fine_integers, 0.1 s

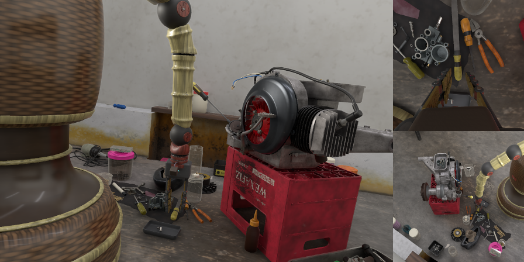R 498 -100 52, 1 0 -100, 59 -81 1, 38. Camera -237 -807 538, 74 65 -18, 67 -74 10
49850,-9953,5209,29798,9729,84,3838

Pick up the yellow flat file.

49923,-9939,3737,29786,9724,124,3837
